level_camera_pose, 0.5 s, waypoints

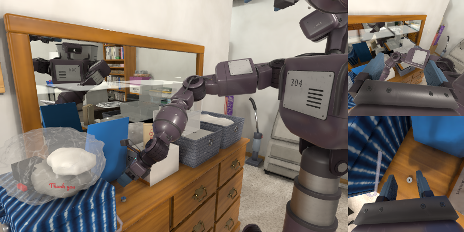R -180 417 697, -71 70 5, 7 1 100, 46. L 252 -192 635, -29 12 95, 95 11 28, 94. Camera 518, 0 24 97, 100 -2 0
R455604424429570505507501600046 L563452409471512595595511528094

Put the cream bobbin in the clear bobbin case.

R452624425
